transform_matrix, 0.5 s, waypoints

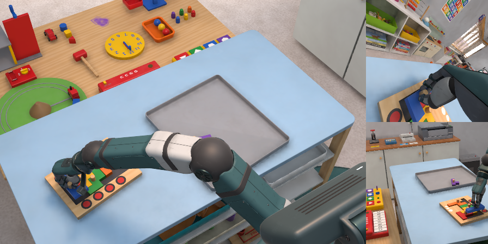R 688 270 80, 4 -3 -100, 93 37 3, 7, tips 15 35 124, 24 57 125, 7 57 125. Base. Camera -84 586 1277, 44 -47 -77, -73 -69 0
matrix: -0.367 0.929 0.044 0.688 0.929 0.369 -0.025 0.270 -0.040 0.032 -0.999 0.080; gripper: 0.007; thumb: 0.015 0.035 0.124; index: 0.024 0.057 0.125; middle: 0.007 0.057 0.125
base: 0.000 0.000 0.000

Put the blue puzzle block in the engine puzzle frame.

matrix: -0.356 0.934 0.031 0.691 0.934 0.357 -0.021 0.269 -0.031 0.021 -0.999 0.060; gripper: 0.000; thumb: 0.016 0.044 0.121; index: 0.023 0.051 0.123; middle: 0.006 0.052 0.123
